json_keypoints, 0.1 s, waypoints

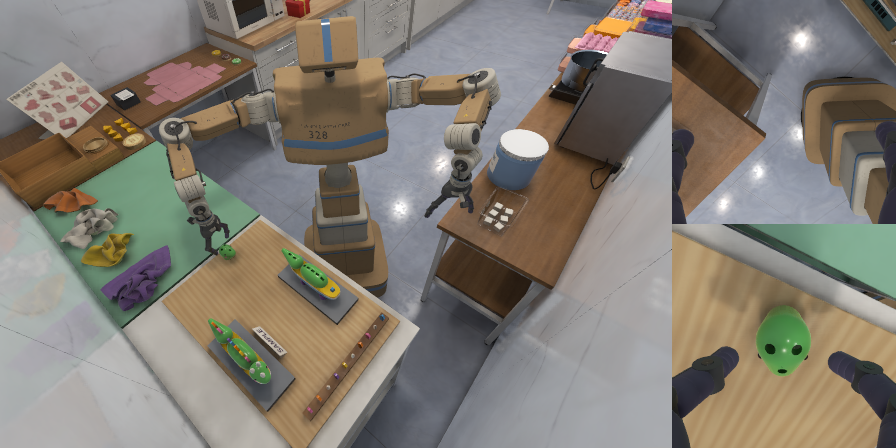R 361 -487 901, 0 0 -100, -92 39 0, 64, tips 0 -41 146, 0 40 146. L 431 358 1042, 0 0 -100, 0 -100 0, 126, tips 0 75 146, 0 -74 147. Base. Camera 1115 -28 1915, -62 0 -79, 8 99 -7
{"right": {"points": [361.0, -486.9, 1020.5, 399.3, -503.2, 900.4, 321.9, -470.2, 900.7], "thumb": [0.0, -40.9, 146.3], "index": [0.0, 39.8, 146.3]}, "left": {"points": [430.9, 357.8, 1162.2, 430.6, 284.7, 1042.2, 430.7, 430.8, 1042.2], "thumb": [0.0, 74.6, 146.0], "index": [0.0, -74.1, 146.5]}, "base": [0.0, 0.0, 0.000]}

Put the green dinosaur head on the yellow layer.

{"right": {"points": [363.7, -485.2, 1022.5, 401.0, -501.5, 902.2, 324.4, -468.2, 902.9], "index": [0.0, 39.6, 146.3]}, "left": {"points": [430.6, 358.3, 1161.8, 430.5, 285.2, 1041.9, 430.5, 431.3, 1041.8]}}
